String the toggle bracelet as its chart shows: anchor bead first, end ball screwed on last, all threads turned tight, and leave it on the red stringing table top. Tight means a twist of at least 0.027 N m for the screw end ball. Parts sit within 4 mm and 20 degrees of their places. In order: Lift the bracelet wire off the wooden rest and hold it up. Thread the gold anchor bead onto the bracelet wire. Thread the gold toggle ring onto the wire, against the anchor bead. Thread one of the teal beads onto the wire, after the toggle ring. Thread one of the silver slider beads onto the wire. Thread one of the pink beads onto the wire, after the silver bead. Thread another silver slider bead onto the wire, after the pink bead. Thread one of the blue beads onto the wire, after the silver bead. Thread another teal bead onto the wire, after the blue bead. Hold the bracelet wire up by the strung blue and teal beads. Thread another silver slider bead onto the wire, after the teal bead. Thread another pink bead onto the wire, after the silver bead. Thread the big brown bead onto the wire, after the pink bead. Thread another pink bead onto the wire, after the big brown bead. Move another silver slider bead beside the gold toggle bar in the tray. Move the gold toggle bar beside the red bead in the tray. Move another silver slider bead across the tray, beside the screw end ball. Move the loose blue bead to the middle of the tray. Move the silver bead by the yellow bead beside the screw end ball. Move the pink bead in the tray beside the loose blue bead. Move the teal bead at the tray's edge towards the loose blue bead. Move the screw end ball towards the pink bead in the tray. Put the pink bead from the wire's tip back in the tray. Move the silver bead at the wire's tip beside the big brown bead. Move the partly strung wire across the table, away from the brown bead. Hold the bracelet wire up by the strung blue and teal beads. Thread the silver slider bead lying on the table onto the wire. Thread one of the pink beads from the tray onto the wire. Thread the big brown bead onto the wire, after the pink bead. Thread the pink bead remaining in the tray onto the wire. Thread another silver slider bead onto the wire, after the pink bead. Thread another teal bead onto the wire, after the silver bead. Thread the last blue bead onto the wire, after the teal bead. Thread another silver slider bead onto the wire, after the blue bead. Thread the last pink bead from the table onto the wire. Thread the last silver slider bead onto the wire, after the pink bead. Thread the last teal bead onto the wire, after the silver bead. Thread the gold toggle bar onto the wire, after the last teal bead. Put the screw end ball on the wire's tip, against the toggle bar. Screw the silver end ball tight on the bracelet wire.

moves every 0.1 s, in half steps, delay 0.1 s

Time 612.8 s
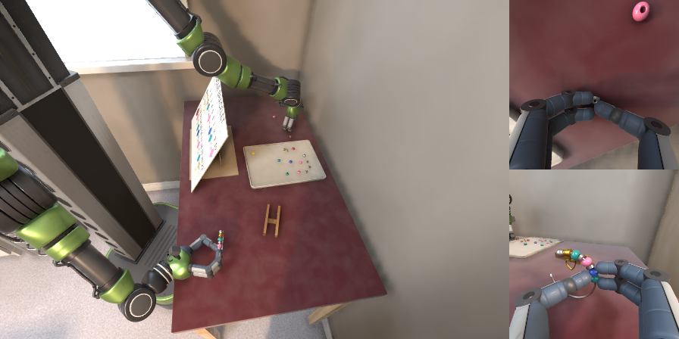C550 R479667313596500529529483406005t500488629i512511630m488511630e386597311 L545683467499600497550503586000t500509628i512490631m488494630e464584433

hold
L497498500
L497492500
L497482500
L497472500
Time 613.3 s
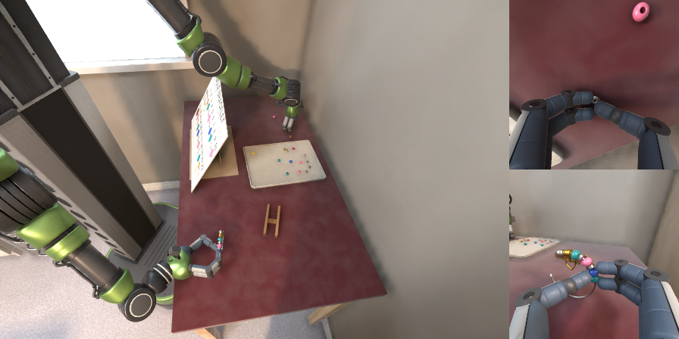C550 R479667313596500529529483406005t500488629i512511630m488511630e386597311 L545683467498600497550503586000t500509628i512490631m488494630e464584433

L497462500
L497460500
L497468500
L497480500
hold
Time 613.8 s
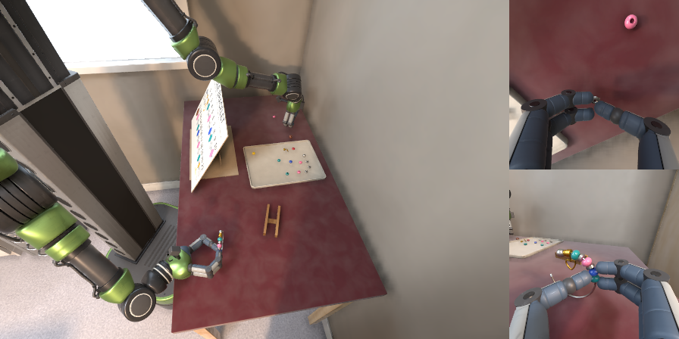C550 R479667313596500529529483406005t500488629i512511630m488511630e386597311 L544677467499600497550503586000t500509629i512491631m488494630e460586432

hold
hold
hold
hold
hold
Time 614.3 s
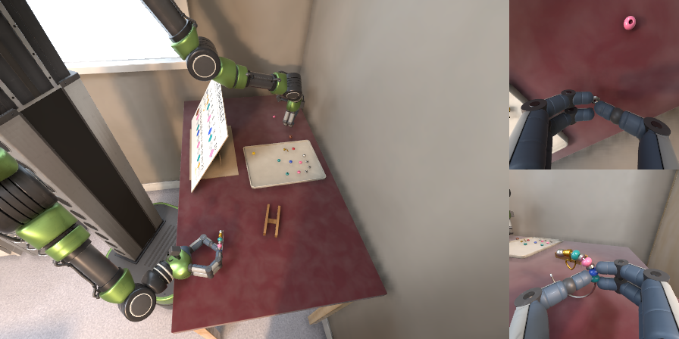C550 R479667313596500529529483406005t500488629i512511630m488511630e386597311 L544676467498600497550503586000t500509629i512491631m488494630e459586432

hold
hold
hold
hold
hold
hold
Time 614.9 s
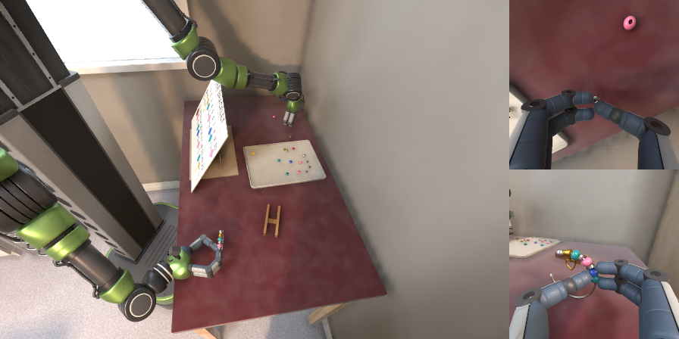C550 R479667313596500529529483406005t500488629i512511630m488511630e386597311 L545676467498600497550503586000t500509629i512491631m488494630e460586432

hold
hold
hold
hold
hold
